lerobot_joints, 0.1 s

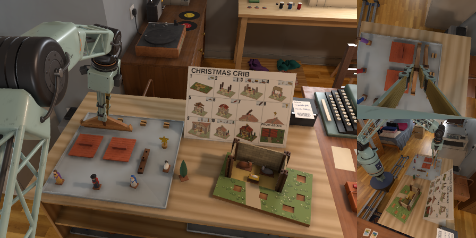R joints -6 51 65 14 64 89, 1003 172 126, 0 22 -98, 100 0 0, 17. Torso joints 17. Base. Camera 185 -286 888, 73 13 -67, 16 -99 -2
{"j1.pos": -5.8, "j2.pos": 51.0, "j3.pos": 64.5, "j4.pos": 13.9, "j5.pos": 63.8, "j6.pos": 89.5, "grip.pos": 10, "t1.pos": 17.0, "forward.pos": 0.0, "left.pos": 0.0, "turn_left.pos": 0.0}

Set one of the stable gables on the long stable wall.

{"j1.pos": -3.3, "j2.pos": 49.6, "j3.pos": 65.4, "j4.pos": 13.9, "j5.pos": 64.9, "j6.pos": 88.1, "grip.pos": 0, "t1.pos": 17.0, "forward.pos": 0.0, "left.pos": -0.1, "turn_left.pos": 0.0}
